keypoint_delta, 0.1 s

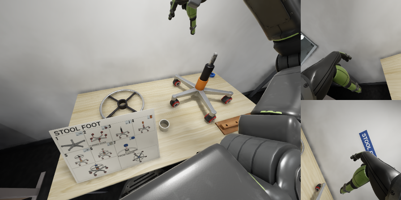R 125 90 492, 13 84 53, -66 -32 68, 96, tips 15 -11 123, 24 104 125, 6 105 125, -10 41 66, -21 39 60. L -516 169 185, -25 91 34, 54 42 -73, 96, tips 15 8 124, 24 -102 125, 7 -102 125, -10 -40 66, -22 -39 60. Base. Head -25 48. Camera 631, 0 74 67, 100 0 0

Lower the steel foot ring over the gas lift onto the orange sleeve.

R477533514490509476500515488t500500500i500499500m500500500r500500500l500500500 L500500500497498504502502497t500500500i500500501m500500500r500500500l500500500 E500500
